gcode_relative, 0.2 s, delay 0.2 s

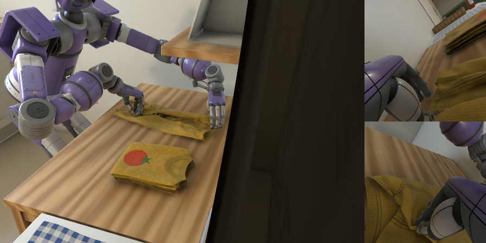R 361 -1 29, 7 9 -99, 62 77 12, 0, tips 16 41 125, 22 49 125, 8 49 125, -13 47 122. L 681 36 26, 16 -37 -91, -37 84 -41, 24, tips 15 -27 124, 21 -66 125, 4 -66 125, -13 -67 121. Base. Camera 940 -932 592, -32 81 -49, 92 39 3

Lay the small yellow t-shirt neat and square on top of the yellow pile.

T1 G91 G1 X-1.4 Y-2.1 Z1.1 A-2.0 B1.6 C2.0 S0.1
T1 M100 (thumb) -3.1 -37.0 14.0
T1 M100 (index) 3.1 25.1 8.0
T1 M100 (middle) -0.7 19.0 4.9
T1 M100 (ring) 0.0 9.4 0.0
T2 G91 G1 X0.0 Y0.0 Z0.0 A0.0 B0.0 C0.0 S12.7
T2 M100 (thumb) 0.1 -1.9 -0.2
T2 M100 (index) 0.0 2.7 0.0
T2 M100 (middle) -0.8 4.0 0.0
T2 M100 (ring) 0.0 -1.2 0.0
